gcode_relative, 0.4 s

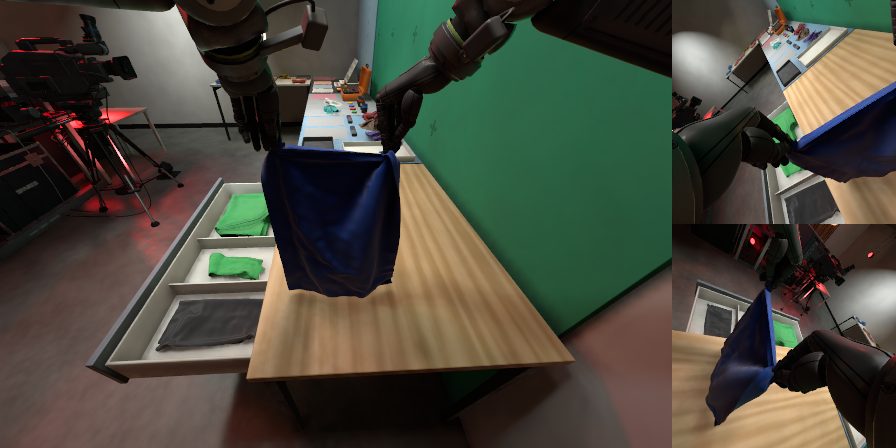R 479 -110 551, 0 0 -100, 62 79 0, 0, tips 13 39 104, 19 44 106, 3 41 107, -10 38 102, -23 40 92. L 478 72 558, 0 0 -100, -100 -9 0, 0, tips 14 -45 102, 19 -50 107, 4 -31 99, -10 -38 103, -23 -40 92. Base. Head -3 40. Camera 138 -5 684, 76 -4 -65, -5 -100 0

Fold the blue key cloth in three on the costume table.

T1 G91 G1 X-45.6 Y0.4 Z0.2 A0.1 B-0.4 C-3.6 S0.5
T2 G91 G1 X-45.6 Y-0.2 Z0.8 A-0.2 B-0.2 C0.0 S0.0
